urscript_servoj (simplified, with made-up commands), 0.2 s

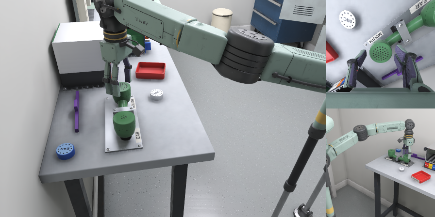R joints 14 105 93 52 77 97 165, 730 -430 83, 0 0 -100, 78 62 0, 74. Torso joints 618. Base. Camera 925 256 514, -36 -72 -60, -90 44 0
servoj([0.2444, 1.8303, 1.6198, 0.9047, 1.3367, 1.6953, 2.8855])
rq_move(99)
set_torso([0.618])
set_base([0.000, 0.000, 0.0000])

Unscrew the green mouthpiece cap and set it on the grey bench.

servoj([0.2361, 1.8162, 1.6242, 0.9240, 1.3432, 1.6760, 2.8773])
set_base([0.000, 0.000, 0.0002])
